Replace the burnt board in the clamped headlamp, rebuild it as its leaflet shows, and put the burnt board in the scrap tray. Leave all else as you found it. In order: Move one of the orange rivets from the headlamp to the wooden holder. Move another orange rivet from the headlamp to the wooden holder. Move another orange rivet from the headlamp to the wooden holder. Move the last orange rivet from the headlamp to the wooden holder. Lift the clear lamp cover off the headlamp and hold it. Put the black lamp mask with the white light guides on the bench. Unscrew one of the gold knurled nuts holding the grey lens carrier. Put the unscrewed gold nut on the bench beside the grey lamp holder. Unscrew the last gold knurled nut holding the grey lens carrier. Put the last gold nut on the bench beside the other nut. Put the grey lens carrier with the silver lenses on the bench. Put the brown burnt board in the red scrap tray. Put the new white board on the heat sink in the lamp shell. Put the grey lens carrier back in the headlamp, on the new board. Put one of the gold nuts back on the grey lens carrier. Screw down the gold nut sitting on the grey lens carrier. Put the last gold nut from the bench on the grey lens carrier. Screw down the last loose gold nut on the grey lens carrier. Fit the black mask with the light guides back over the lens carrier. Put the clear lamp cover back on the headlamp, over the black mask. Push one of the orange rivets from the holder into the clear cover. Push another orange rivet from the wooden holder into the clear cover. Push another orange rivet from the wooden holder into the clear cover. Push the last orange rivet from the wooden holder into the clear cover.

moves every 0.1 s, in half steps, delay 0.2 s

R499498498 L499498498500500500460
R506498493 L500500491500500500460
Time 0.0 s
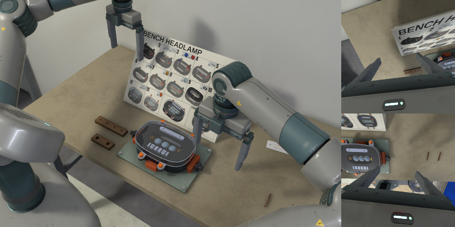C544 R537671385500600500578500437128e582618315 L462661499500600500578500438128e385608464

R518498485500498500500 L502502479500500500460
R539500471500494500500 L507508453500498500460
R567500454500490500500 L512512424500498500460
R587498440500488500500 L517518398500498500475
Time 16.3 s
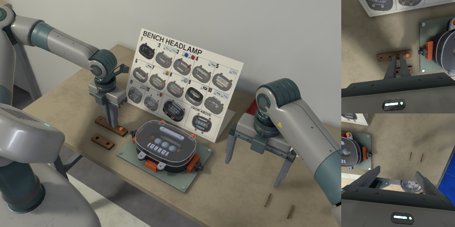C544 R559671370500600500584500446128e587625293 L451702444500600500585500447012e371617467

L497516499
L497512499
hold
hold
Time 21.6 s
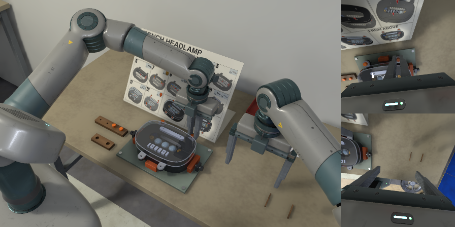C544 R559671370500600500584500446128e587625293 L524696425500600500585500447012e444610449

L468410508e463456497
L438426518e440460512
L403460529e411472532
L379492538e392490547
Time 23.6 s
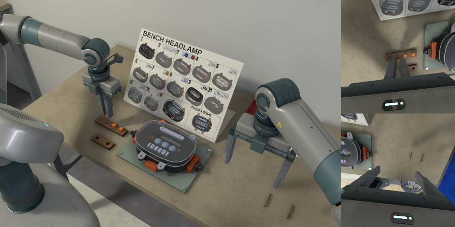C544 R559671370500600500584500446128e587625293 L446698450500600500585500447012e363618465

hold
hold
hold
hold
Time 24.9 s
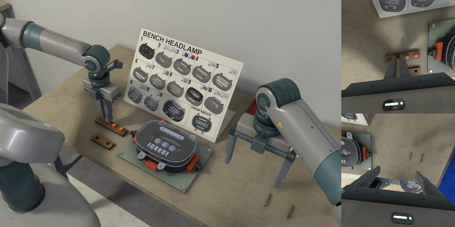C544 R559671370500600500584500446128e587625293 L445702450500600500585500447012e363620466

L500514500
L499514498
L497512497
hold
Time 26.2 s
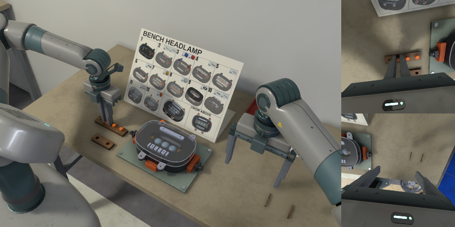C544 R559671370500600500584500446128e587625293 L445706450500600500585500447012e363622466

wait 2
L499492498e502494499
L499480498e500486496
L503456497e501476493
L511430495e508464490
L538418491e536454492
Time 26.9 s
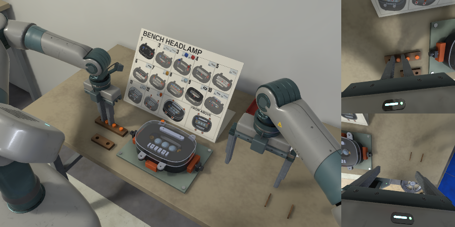C544 R559671370500600500584500446128e587625293 L445705450500600500585500447023e363621466

L573424486e575446496
L605436480e609446498
L624448478e631450497
L632454475e635458493
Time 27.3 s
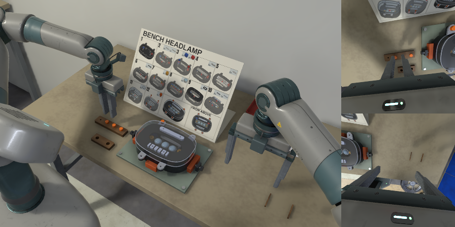C544 R559671370500600500584500446128e587625293 L451693449500600500585500447023e368614465

L632456475e636464489
L632456475e632468481
L632456475e632472475
L622468477e621484476
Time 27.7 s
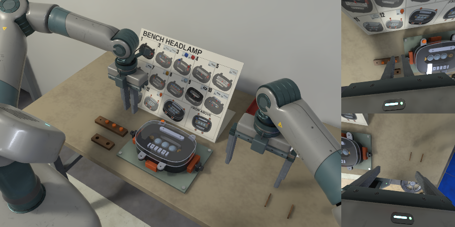C544 R559671370500600500584500446128e587625293 L472685446499600500585501447023e389606464

L604488481e603496479
L573514486
L542540492
L518556496
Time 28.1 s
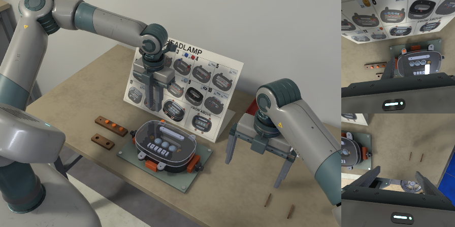C544 R559671370500600500584500446128e587625293 L492680442499600500585501447023e410602460

L504566498
L498564501
L498554501
L497540499
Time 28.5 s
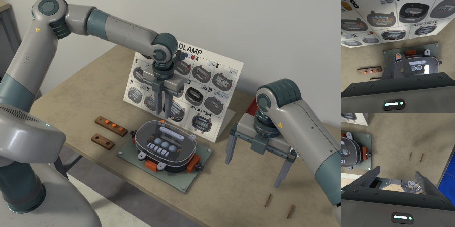C544 R559671370500600500584500446128e587625293 L498688441499600500585501447023e416606460

Le503510503
hold
hold
hold
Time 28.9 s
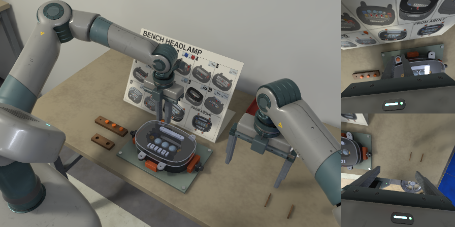C544 R559671370500600500584500446128e587625293 L498696441500600500585500447023e417610462

hold
hold
hold
L496498502
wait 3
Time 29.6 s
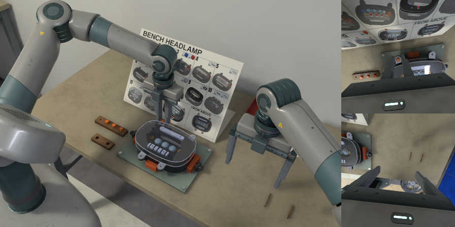C544 R559671370500600500584500446128e587625293 L498696441500600500585500447023e417610462

hold
L497498499500500500477
hold
hold
hold
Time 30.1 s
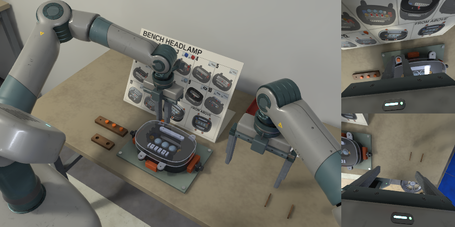C544 R559671370500600500584500446128e587625293 L498696442500600500585500447022e417610462

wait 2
L497486499
L497470499
L497440499
L489422501
L461428507e458468495
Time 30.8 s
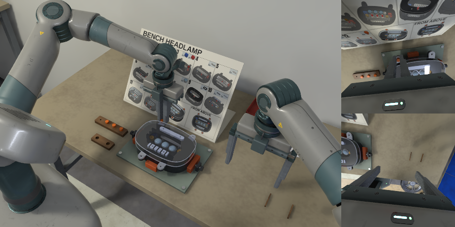C544 R559671370500600500584500446128e587625293 L498695441500600500585500447012e417609461

L428450515e428478506
L395484521e400496517
L378510527e386514524
L369526527e377526524
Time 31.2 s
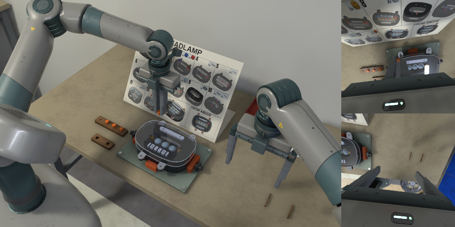C544 R559671370500600500584500446128e587625293 L493683442500600500585500447012e410604460

L367532528e373532521
L367534528e371538515
L367534526e370542509
L367534526e368546501
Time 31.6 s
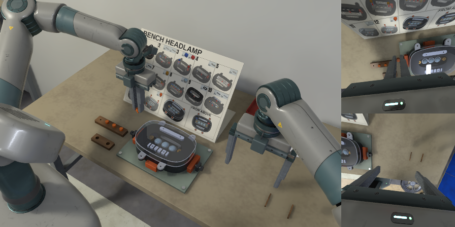C544 R559671370500600500584500446128e587625293 L473686447501600500585500447012e390607464

L369534527e370550496
L381544524e382554492
L401552519
L435552512
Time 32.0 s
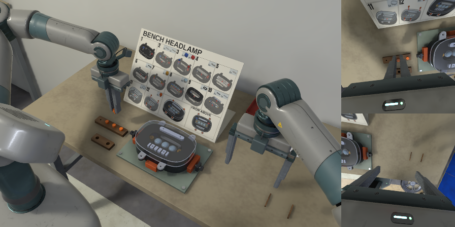C544 R559671370500600500584500446128e587625293 L451692452501600500585499447012e367614465

L466544507
L487528501
hold
hold
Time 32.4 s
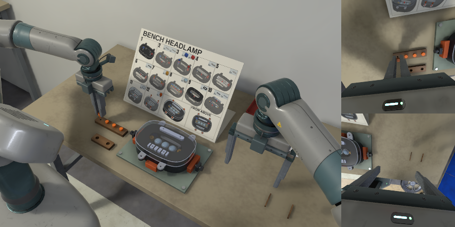C544 R559671370500600500584500446128e587625293 L438700454500600500584500447012e355622464

hold
hold
hold
hold
L501498497
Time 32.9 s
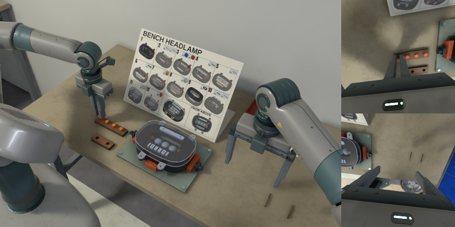C544 R559671370500600500584500446128e587625293 L438702455500600500585500447012e354623464

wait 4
L499500498
L499504498
L499510498
L499516498
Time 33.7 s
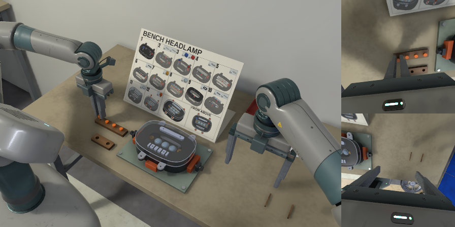C544 R559671370500600500584500446128e587625293 L438702454500600500585500447012e355623464

L497516499
L497512499
hold
hold
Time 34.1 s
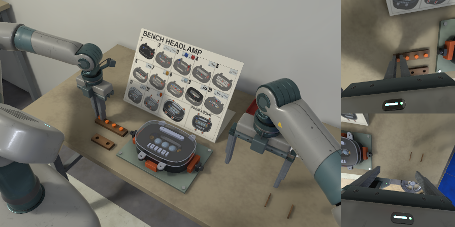C544 R559671370500600500584500446128e587625293 L438704454500600500585500447012e355623464

L499508498
hold
hold
hold
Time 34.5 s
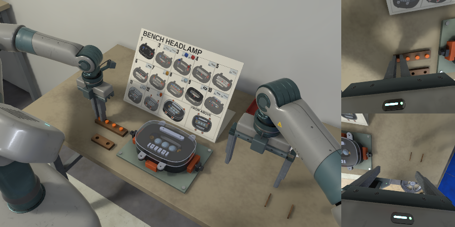C544 R559671370500600499584500446128e587625293 L438706455500600500585500447012e355624464

L499498498499500498511
hold
hold
hold
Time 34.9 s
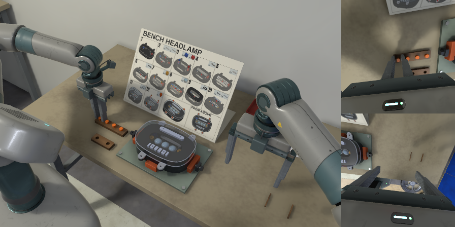C544 R559671370500600500584500446128e587625293 L438706455500600500585500447021e355624464

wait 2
L499494498
L499488498
L499482498
L499478498
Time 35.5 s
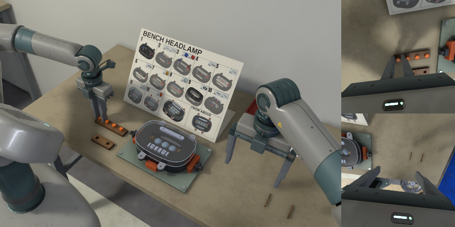C544 R559671370500600500584500446128e587625293 L438705454500600500585499447023e354625464

L499482498
L499488498
hold
hold
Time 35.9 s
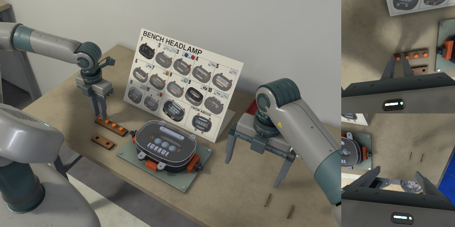C544 R559671370500600500584500446128e587625293 L438702454501600500585499447023e354624464

hold
L499484498500500500540
L502468495500500500540
L518448476500500500540e527464496
L538438454501500502540e547442498
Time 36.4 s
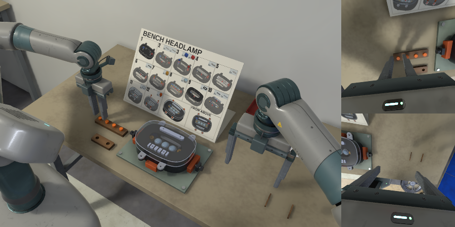C544 R559671370500600500584500446128e587625293 L438701454500600500585499447047e354623464

L562442428501500502538
L581450408
L591460397
L593464391e631434493
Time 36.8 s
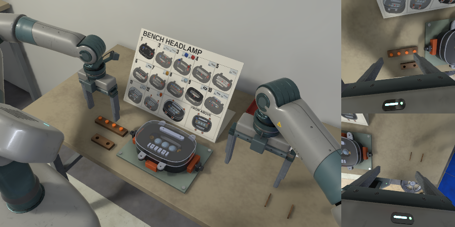C544 R559671370500600500584500446128e587625293 L445692447500600500585500447110e360616463

L592466390e633434483
L592466390e633436474
L593466391e634442467
L595466391e634448461
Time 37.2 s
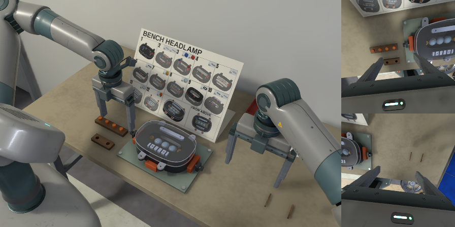C544 R559671370500600499584500446128e587625293 L461686430499600501585501447110e381604462

L595466391e631452455
L594468393e628458448
L584480400e617468449
L572498412e604482454
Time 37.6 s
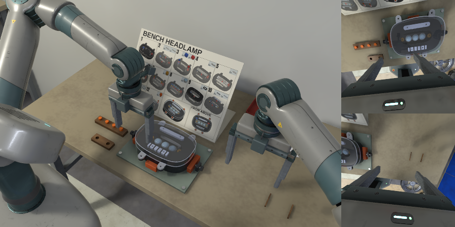C544 R559671370500600500584500446128e587625293 L476681412499600500585501447110e404594456

L549526440e581502474
L528554465e558520493
L509574487e541532508
L500580496
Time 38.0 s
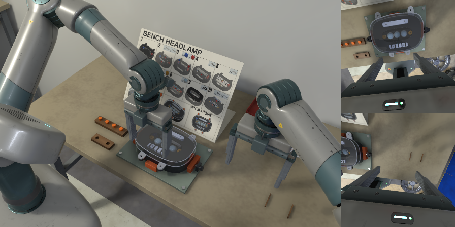C544 R559671370500600500584500446128e587625293 L488680400499600500585501447110e422590448

L497570499
L497554499
L497532499
hold
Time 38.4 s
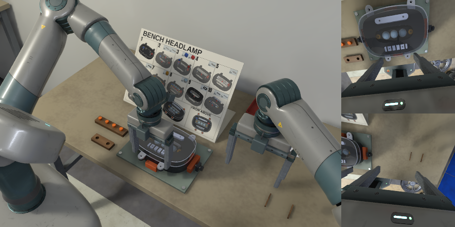C544 R559671370500600500584500446128e587625293 L489694398500600500585500447110e428595449

hold
L497500499
hold
hold
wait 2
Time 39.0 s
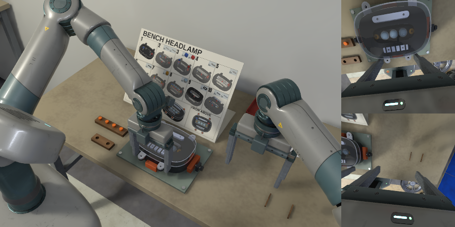C544 R559671370500600500584500446128e587625293 L489697398500600500585500447110e430597449

L496498500
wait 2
L496500502500500500460
L496500502500500500460
L498500501500500500460
L497500499500500500490
L497500499500500500490
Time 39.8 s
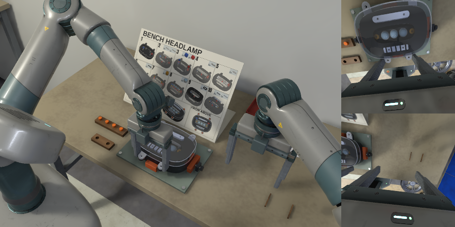C544 R559671370500600500584500446128e587625293 L489697398500600500585500447097e430597450

L497500499500500500490
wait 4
R488500508500500500460 L497486499
R477502517500500500460 L496470500
R454508534500500500460 L496440502
R435514550502500499464 L490420507
R415518565 L464426523e434470506
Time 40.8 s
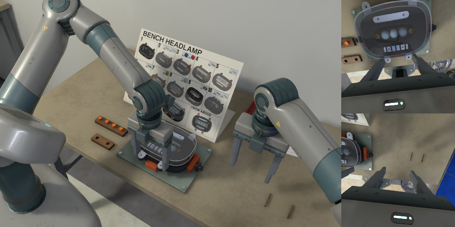C544 R558671371500600500584500446088e587625295 L489696398499600500585500447097e429596449

R405522576e482486605 L433448542e409482522
R397524582500498500500e475484615 L406480559e386502539
R395524583e468486618 L390502568e374520547
R395524583e465490620 L383518571e368534547
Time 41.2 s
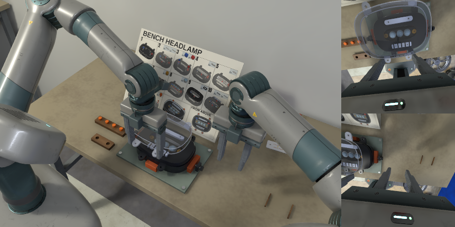C544 R544674382500600500584500446052e585623308 L483684402500600500585500447097e419592450

R397524582e459494618 L381522572e362540544
R402526578e457498612 L381522572e356546537
R410530572e457504603 L381522572e353552530
R432540553 L383522571e350560523
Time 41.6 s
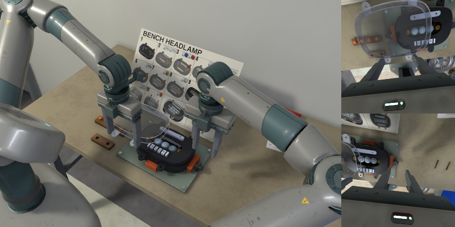C544 R530678394501600499584499446052e579621327 L466686413500600499584499447097e398596458

R454548534 L383522571e346566513
R476558515 L383522571502502499500e346576500
R489560505 L385522570e344580490
R496554500 L383522571
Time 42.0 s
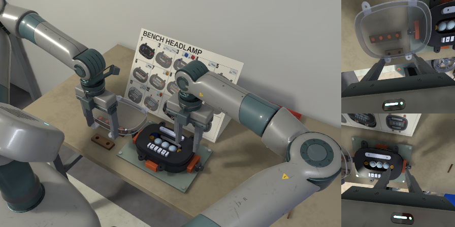C544 R517684405501600499584499446052e573622342 L447690425500600499584499446097e372605462

R499544498 L383522571
L383522571
R501512497 L383522571
L384522573
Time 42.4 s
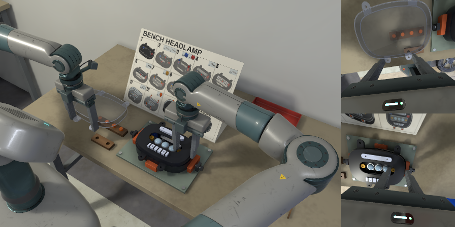C544 R516695406500600500584500446052e574627344 L425695438501600499584498446097e345620459

L387524569
L402534560
L424542546
L453546528
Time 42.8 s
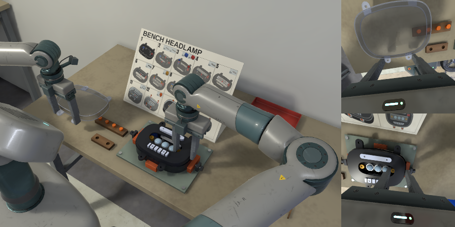C544 R516695406500600500584500446052e574628344 L409698449502600499584498446097e323638450

L478540514
L492530506
L498522501503500501500
hold
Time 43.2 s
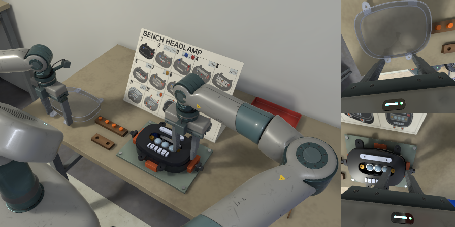C544 R516695406500600500584500446052e574628344 L399707455500600499584499446097e315648444

hold
L501498497502500499500
hold
hold
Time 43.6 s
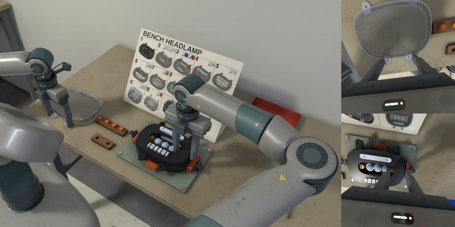C544 R516696406500600500584500446052e574628344 L398709455500600499584500446097e315649444

hold
hold
R503500497 L503496497
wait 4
R502496495
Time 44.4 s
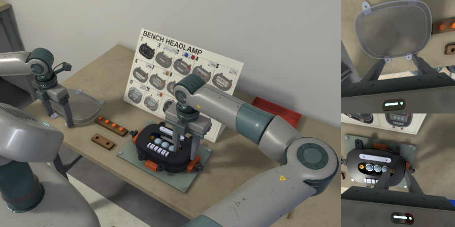C544 R516696406500600500584500446052e574628344 L399709455500600500584500446097e315649444

R502492495500502500500
hold
hold
hold
hold
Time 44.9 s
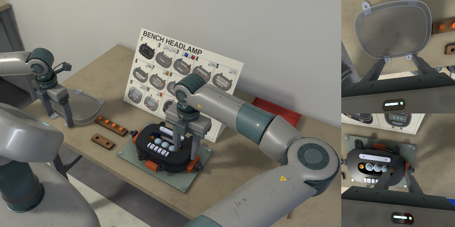C544 R516695405500600500584500446052e574628343 L399709455500600500584500446097e315649444

R500498496500502500460
R500498496500502500460
R500498496500500500460
hold
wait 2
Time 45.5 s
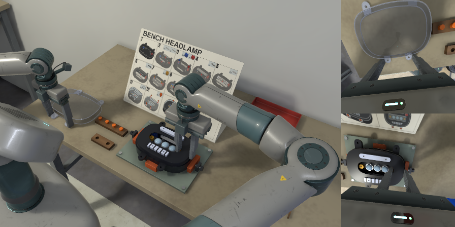C544 R516695405500600500584500445040e574628343 L399709455500600500584500446097e315649444

R501486497
R501470497
R506444495
R519428489
R549436473
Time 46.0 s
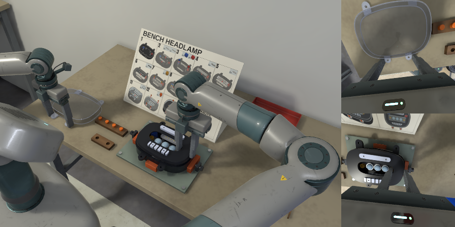C544 R517693405500600499584499445040e574627343 L399709455500600500584500446097e315649444

R583460455e536492420
R608486442e546510400
R620500436e548520392
R622506435e545528391
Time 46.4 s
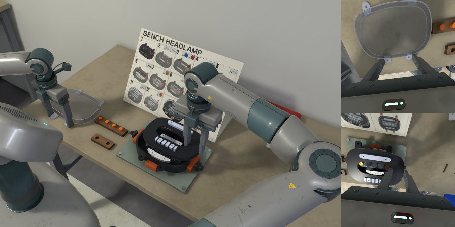C544 R525684401500600500584500446040e577623336 L399709455500600500584499446097e315649444

R620506436e539532394
R622506435e533530395
R622506435e527532400
R622508435e521530402
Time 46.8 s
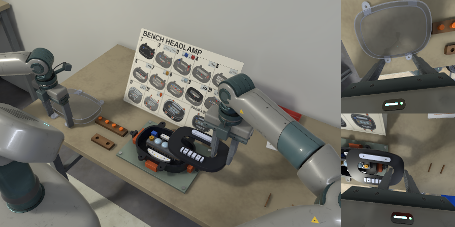C544 R545685391500600500584500446040e584627318 L399709455500600500584500446097e315649444

R620512436e517528407
R607530445e513532422
R585552455e510538436
R553576471e509544461
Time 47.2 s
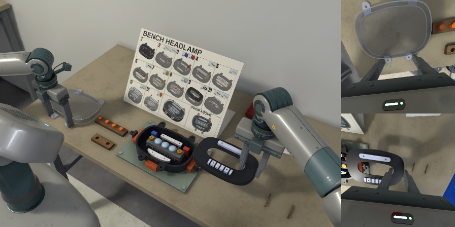C544 R565687381500600500584500446040e588632302 L399709455500600500584500446097e315649444

R526586486e507542477
R508576494
R501558497503500501500
R497538499
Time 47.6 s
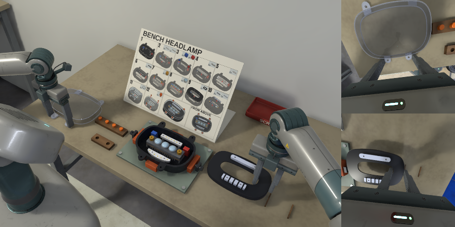C544 R574699376500600499584499445040e590638294 L399709455500600500584500446097e315649444

R498528496
hold
hold
R499500498
